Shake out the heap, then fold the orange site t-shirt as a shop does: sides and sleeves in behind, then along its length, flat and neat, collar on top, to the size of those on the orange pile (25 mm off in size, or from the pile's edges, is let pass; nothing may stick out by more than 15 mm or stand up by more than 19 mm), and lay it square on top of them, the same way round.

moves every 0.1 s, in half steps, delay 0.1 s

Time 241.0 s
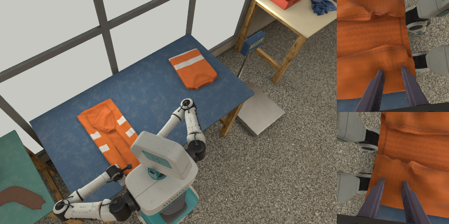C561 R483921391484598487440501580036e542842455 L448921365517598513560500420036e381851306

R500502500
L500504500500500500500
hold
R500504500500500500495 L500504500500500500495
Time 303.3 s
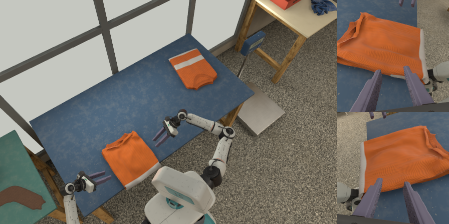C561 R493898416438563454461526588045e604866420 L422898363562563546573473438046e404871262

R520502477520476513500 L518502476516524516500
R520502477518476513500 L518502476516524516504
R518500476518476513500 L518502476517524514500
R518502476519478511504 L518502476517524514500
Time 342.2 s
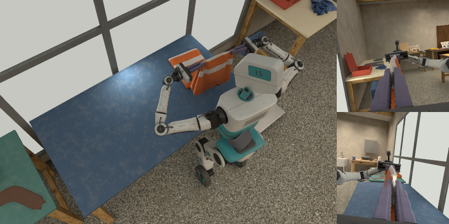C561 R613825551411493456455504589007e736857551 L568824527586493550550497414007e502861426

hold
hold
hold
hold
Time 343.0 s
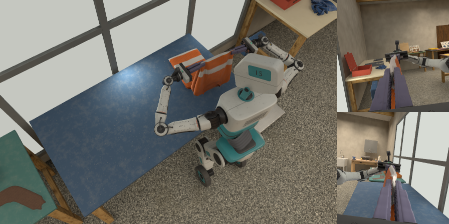C561 R613826552410493456456504590007e737858550 L568825527586493550550496414007e502862426

R498518503498500499500 L498518503497500498500
R498518503497498498500 L498518503
R499518506 L497518505498500499500
R498518508497500501500 L498518508497500498500
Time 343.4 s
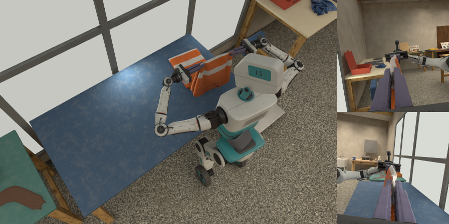C561 R613830552411493456455506589007e737859550 L568829528586493550550494414007e502863425

R496518507496500500500 L498518508
R496518507497500498500 L495518509497500498500
R494520510497500498500 L494518510497500498500
R494518515495500497500 L495518513495500497500
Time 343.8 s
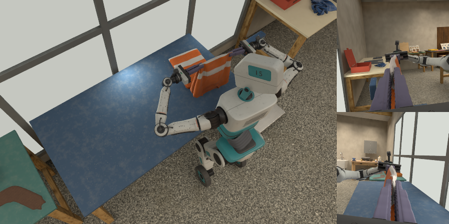C561 R612834554410493456456509589007e736860550 L567833530586493550550491414007e502864426

R494516515495500497500 L494518515495500497500
R491516516495500497500 L490516517493500496500
R488516521493500496500 L488516521493498496500
R486516524493500496500 L486516524493498496500
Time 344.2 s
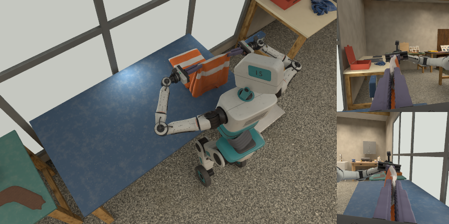C561 R610838558410493457456514589007e734862552 L565837534586493551550486414007e502866429

R486516524493500496500 L485516526494498494500
R486514524493502496500 L485514526494500494500
R485512526492502498500 L485514526493500496500
R485512526492500498500 L485512526493498496500
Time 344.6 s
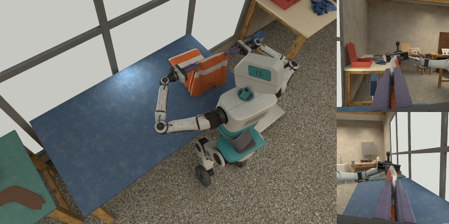C561 R607841564410493458457520588007e730864555 L562840540585493551549480415007e502869434

R485514526493500496500 L485512526493498496500
R485512526494500494500 L485512526492500498500
R484510528493500496500 L484510528492500498500
R485508531493502496500 L483508530495498497500
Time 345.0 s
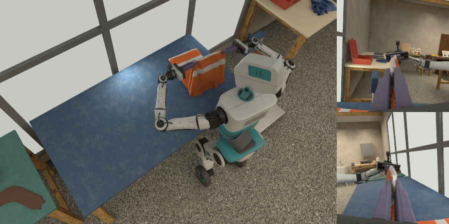C561 R604844570410493458458525587007e725866558 L558843546585494552549474417007e503870439

R486510529493502496500 L483510530493498496500
R484510528493500496500 L484510528493498496500
R483510530493500496500 L483508530493500496500
R483508530493502496500 L483510530493500496500
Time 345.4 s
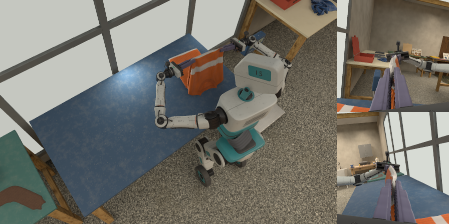C561 R600846576409494458459531586007e720867561 L555845553585494553549469418007e503871445

R486510529493502496500e480496512 L486510529493498496500
R486510529493500496500e480494512 L484510528493498496500
R485510526493500496500 L484512528492498498500
R485512526494502494500 L485512526492498498500
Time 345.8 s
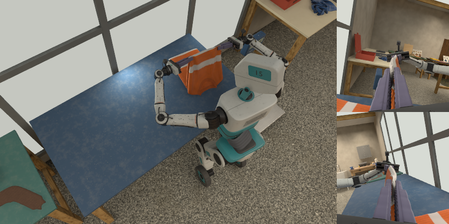C561 R597848583409495459460537584007e715866563 L552847559584495554548463421007e504871451

R486512524494504494500 L486512524493498496500
R486512524491502495500 L486512524493498496500e503494520
R486514524491502495500 L486512524490498497500
R487512523494502494500 L487512523490498497500
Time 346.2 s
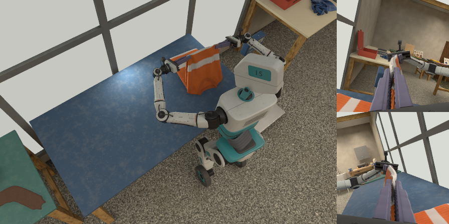C561 R594851588408496461463543582007e711866565 L549850564584496555548457423007e505870455

R490512522494502494500 L487514523492496498500
R488512521491502495500 L487512523492496498500
R488514521493502496500 L488512521493498496500
R489512519493502496500 L489512519493498496500
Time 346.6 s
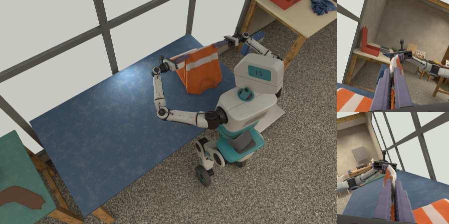C561 R591854593408498462466548581007e707866566 L546853569583498556549452427007e506870459

R490512517494502494500 L490512517492498498500
R492510518496502495500 L491512516494498499500
R493510517495502497500 L490512517495498497500
R492512514495502497500 L491512516495498497500
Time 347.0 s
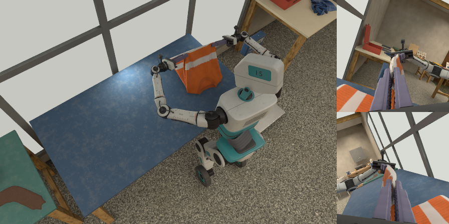C561 R589856597407499463468552579007e703866567 L544856573582499557549448430007e507870463

R492510514495502497500 L492510514495500497500
R493508512495502497500 L493508512494500499500
R494508510495500497500 L494508510494498499500
R498504508 L497504505
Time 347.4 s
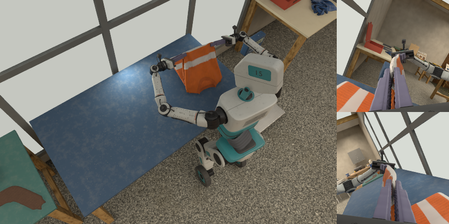C561 R588858599407500464470556577007e701866568 L543858576582500558548444432007e508869465

hold
hold
hold
R500500500
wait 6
R499500502 L499500502
R497504505497502498500 L496504507498500499500
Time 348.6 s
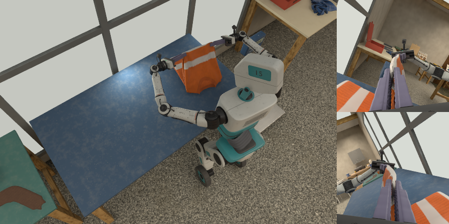C561 R588859600407500464470556577007e700866568 L542858576581500558548444433007e508869466

R494508510496504495500 L493508512495498497500
R492512514496504495500 L492512514493496496500
R489514515493504496500 L490514513493496496500
R488516516491504495500 L488516516493496496500
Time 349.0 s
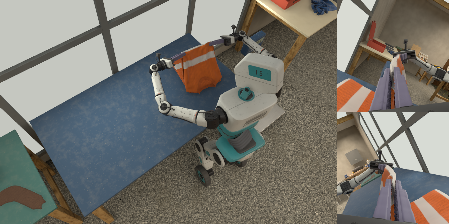C561 R586861602406501466474560576007e698866569 L541860579580501560548440436007e509869468

R490518517492504493500 L487516518490496497500
R490518517492504493500 L489518519490496497500
R489518519491506495500 L489518519491494495500
R487518520491506495500 L487520520491494495500
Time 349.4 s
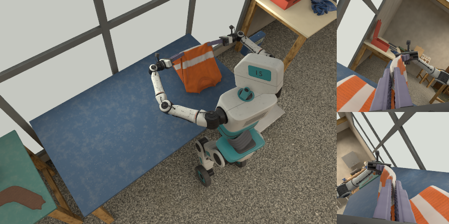C561 R584865607405503469479565573007e695866569 L538864583578503562548435442007e510869471

R487520520491506492500 L487520520489494496500
R488522521491506492500 L488520521489494496500
R488522521490506494500 L488522521489494496500
R488524521490506494500 L487524520489494496500
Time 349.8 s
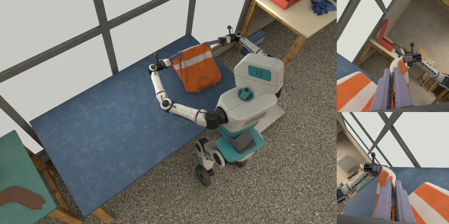C561 R581870611404506473485571568007e691867570 L535869587576506565548429449007e512869474

R488524521489508491500 L487524520488494493500
R488524521489508491500 L487526520488492493500
R488526521489510491500 L488526521487490495500
R489526519486510492500 L488528521487490495500
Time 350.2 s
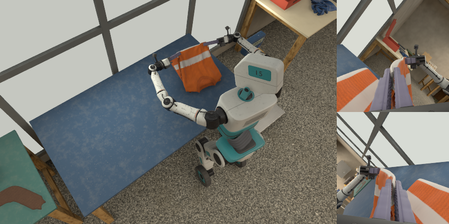C561 R578875615403509478493577563007e688867570 L533874592573509568548422459007e514869477

R489526519486510492500 L487526520488490493500
R488528521488510493500 L488528521486490492500
R488528521489510491500 L488530521485488494500
R489528519487510490500 L489528519487488495500
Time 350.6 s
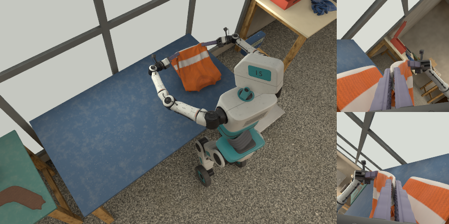C561 R576881620402513483502583555007e685868570 L530881597568512572546416471007e516869479

R490526517486512492500 L488528516486490492500
R492528518486512492500 L487528518486490492500
R492528518486510492500 L490526517486490492500
R490526517488510493500 L490526517486488492500
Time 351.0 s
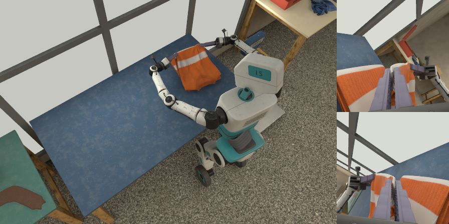C561 R574887624402517490511588545007e683868569 L528887600563516576543411483007e517870481

R491526516488510493500 L490526517487488495500
R494526515486510492500 L491526516487490495500
R492526514486510492500 L490526513488490493500
R492524514488512493500 L490524513488490493500
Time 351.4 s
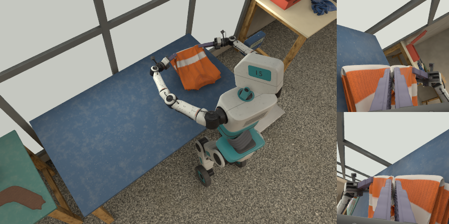C561 R572893627403522495518592535007e680869569 L526892604558521579539408495007e518870483

R492522514488510493500 L490524513488490493500
R495522513488510493500 L493522512488490493500
R494520510490510494500 L494522510488490493500
R497518510490510494500 L494518510490492494500
